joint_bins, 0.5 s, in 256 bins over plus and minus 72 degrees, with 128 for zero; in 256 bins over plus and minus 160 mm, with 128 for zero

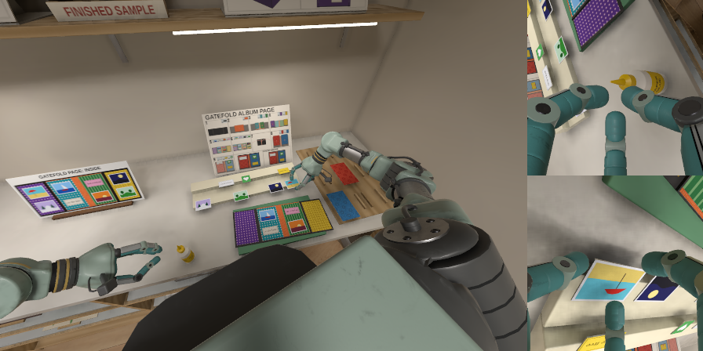R joints 34 59 -42 71 120 -86 -57, 471 -426 40, 10 46 -88, 19 86 47, 49, tips 0 -33 147, 28 17 147, -28 16 147. L joints 61 68 -84 126 108 -43 31, 374 153 178, 10 -74 -67, -90 21 -37, 14, tips 0 15 147, 13 -7 147, -14 -7 147. Torso joints 493. Base. Head -29 49. Camera 94 -38 686, 58 -31 -75, -48 -88 0

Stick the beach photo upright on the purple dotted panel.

128 127 128 129 126 129 129 71 128 131 128 125 126 128 131 126 128 128 128 128 128 128 128 128 25 128 128 128 128 128 128 128 128 128 128 128 128 128 128 128
